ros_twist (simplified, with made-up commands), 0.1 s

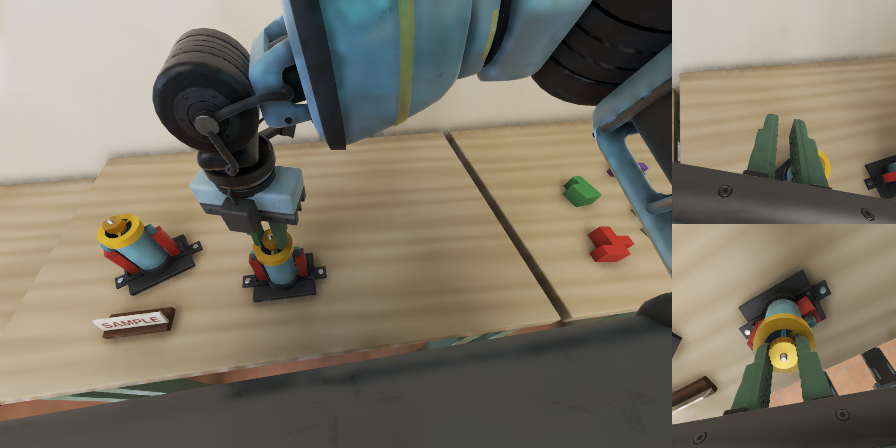R 396 54 137, 0 0 -100, -30 -95 0, 23. L 477 369 257, 75 -36 -55, -43 -90 0, 13. Base. Head -8 54. Camera 184 -10 446, 58 -9 -81, -15 -99 0

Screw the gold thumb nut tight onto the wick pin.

right_twist: {linear: {x: 0.001, y: -0.003, z: -0.001}, angular: {x: 0.00, y: -0.04, z: -2.19}}
right_gripper: {position: 0.014}
left_twist: {linear: {x: 0.000, y: 0.000, z: 0.000}, angular: {x: 0.00, y: 0.00, z: 0.00}}
left_gripper: {position: 0.013}
cmd_vel: {linear: {x: 0.000, y: 0.000}, angular: {z: 0.00}}
head: {pan: 0.00, tilt: 0.00}
